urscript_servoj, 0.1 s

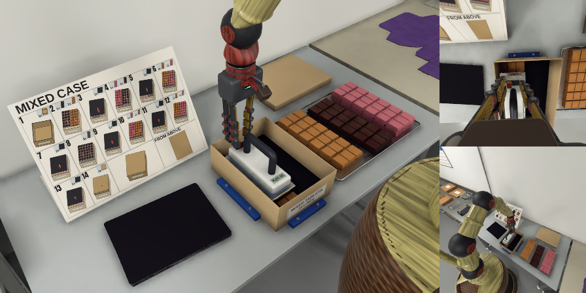R joints -9 16 39 95 0 31 9, 539 79 140, -2 0 -100, 0 -100 0, 32. Torso joints 367. Base. Camera -6 545 778, 58 -43 -69, -60 -80 -1
servoj([-0.1515, 0.2776, 0.6854, 1.6520, 0.0062, 0.5374, 0.1498])
rq_move(193)
set_torso([0.367])
set_base([0.000, 0.000, 0.0000])

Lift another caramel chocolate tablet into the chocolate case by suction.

servoj([-0.1371, 0.2964, 0.6848, 1.6321, 0.0038, 0.5283, 0.1370])
set_base([0.000, 0.000, 0.0001])
